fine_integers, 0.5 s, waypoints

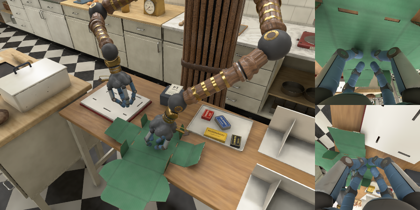R 605 -265 131, 15 28 -95, -81 59 4, 20, tips 0 -15 179, 14 0 180, 0 25 178, -15 0 179. L 713 -51 28, 13 -36 -92, 58 78 -23, 32, tips 0 26 179, 26 -3 179, 0 -25 179, -25 0 179. Base. Camera 1333 276 863, -69 -33 -65, -41 91 -3
60502,-26536,13051,-12897,25587,2608,2020,0,-1487,17911,1353,-2,17954,11,2493,17849,-1546,14,17936,71333,-5073,2788,8549,27395,-4591,3157,0,2604,17909,2600,-346,17917,-11,-2513,17894,-2477,10,17882,0,0,0

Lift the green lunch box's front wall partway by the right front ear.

55593,-19774,5820,-12967,25850,1183,1190,0,-650,17934,599,8,17854,59,2478,17841,-555,-31,17823,71524,-4555,1589,8569,27354,-4450,3279,0,2698,18006,4500,2154,18417,-3,-2582,17896,-2528,-10,17888,-3,2,-1
